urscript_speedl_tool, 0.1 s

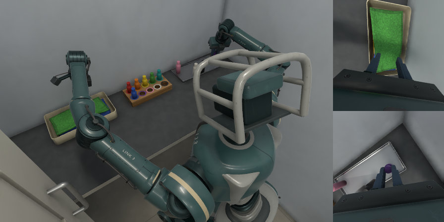R 273 686 1068, -8 93 37, 98 1 19, 18. L -382 627 643, -27 96 6, -39 -16 91, 44. Base. Camera 781, -1 75 67, 100 2 0

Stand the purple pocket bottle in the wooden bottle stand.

speedl(in_tool([0.043, 0.005, -0.107, 0.00, 0.00, 0.00]), a=5) # right
rq_move(227) # right
speedl(in_tool([0.000, 0.000, 0.000, 0.00, 0.00, 0.00]), a=5) # left
rq_move(153) # left
set_base([0.000, 0.000, 0.00])
